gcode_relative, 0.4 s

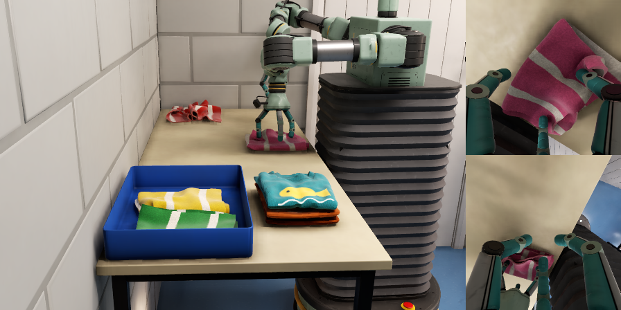R 339 -237 149, -1 0 -100, -97 25 1, 43, tips 0 -29 147, 25 15 146, -25 15 146. L 370 -27 45, 0 18 -98, 87 -49 -9, 116, tips 0 66 146, 57 -33 147, -57 -33 147. Base. Camera 660 1574 506, -8 -95 -31, -100 8 1

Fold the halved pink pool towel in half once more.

T1 G91 G1 X0.0 Y0.0 Z0.0 A0.0 B0.0 C0.0 S43.2
T2 G91 G1 X0.2 Y-5.1 Z0.0 A0.0 B0.0 C0.0 S115.9
